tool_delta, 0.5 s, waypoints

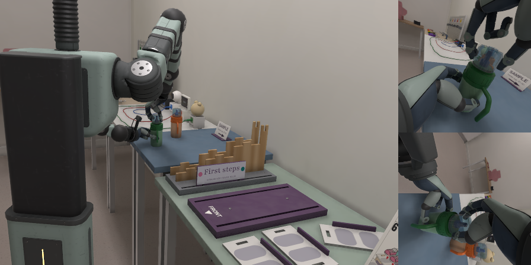R -172 393 1531, 22 93 28, -78 -1 62, 36, tips 8 12 104, 20 59 105, 6 61 104, -8 36 47. L -173 470 1529, 89 34 32, 34 0 -94, 47, tips 12 -10 104, 19 -70 105, 5 -69 105, -9 -36 47. Base. Camera 516, 1 28 96, 100 -5 0

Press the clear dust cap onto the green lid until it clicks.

R496497498502502499486t510545481i498480494m499479492r500500500 L500499501499500500485t503470493i499514498m500516496r500500500 B500500500
